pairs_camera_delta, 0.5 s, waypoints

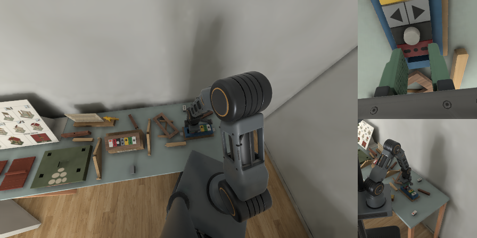R 81 61 767, 1 50 87, 15 86 -50, 29. Base. Head 24 61. Camera 774, 0 -49 -87

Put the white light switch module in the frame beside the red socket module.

position x=+90 y=+3 z=-25 rotation rx=+0.1 ry=-0.4 rz=-0.4 grip=+21 | base forward=+0 left=+0 turn_left=+0.0
